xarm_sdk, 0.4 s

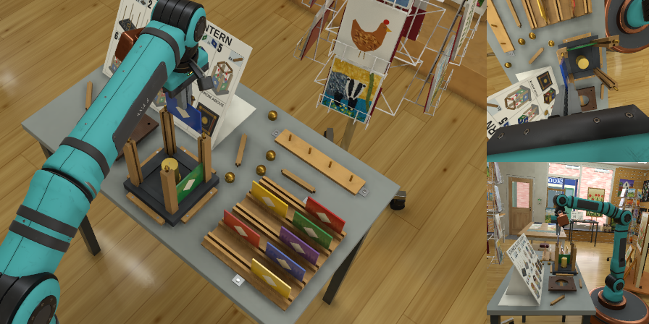R 621 153 268, 0 0 -100, -100 2 0, 3. Camera 78 -397 1172, 46 32 -83, 62 -78 4
arm.set_servo_cartesian([621.3, 152.5, 268.0, 179.9, 0.1, -91.0])
arm.set_gripper_position(24)

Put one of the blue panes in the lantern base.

arm.set_servo_cartesian([622.2, 151.9, 257.4, 179.9, 0.1, -91.0])
arm.set_gripper_position(1)
